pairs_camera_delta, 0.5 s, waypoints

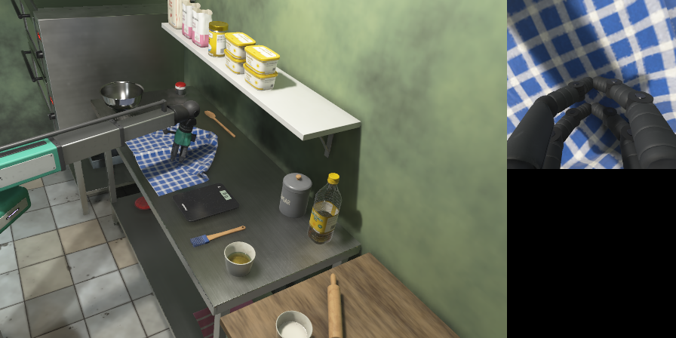R -336 -47 1818, -33 80 50, -15 -57 81, 0, tips 18 -4 148, 18 8 148, -18 5 148, -18 -6 148. Camera 1039, 9 -82 -56

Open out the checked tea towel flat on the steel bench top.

position x=+2 y=-18 z=-13 thumb thumb_x=+0 thumb_y=+3 thumb_z=-2 index index_x=+0 index_y=-6 index_z=-3 middle middle_x=+0 middle_y=-5 middle_z=-3 ring ring_x=+0 ring_y=+5 ring_z=-3
